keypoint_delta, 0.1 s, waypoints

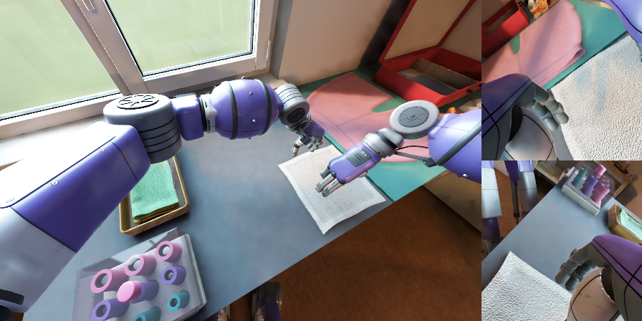R 265 420 202, 0 100 0, -92 0 -40, 52, tips 15 13 124, 24 80 125, 6 81 125, -10 40 66. L 210 422 337, -1 100 -1, -92 -1 -39, 51, tips 15 -14 124, 24 -80 125, 6 -80 125, -10 -40 66. Base. Head 0 55. Camera 495, 0 82 57, 100 0 0

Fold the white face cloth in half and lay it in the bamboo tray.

R550518493494500503507501498t500500500i500500500m500500500r500500500 L547518494507501499495500503t500500500i500500500m500500500r500500500 B500500500 E499500
